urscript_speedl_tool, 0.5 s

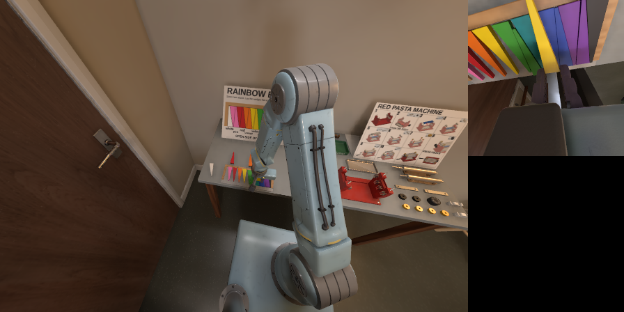R 110 679 362, 0 100 0, 98 0 -17, 20. Camera 724, 0 80 60, 100 0 0

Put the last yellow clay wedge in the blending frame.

speedl(in_tool([-0.074, -0.090, 0.015, -0.01, 0.00, -0.02]), a=5)
rq_move(254)
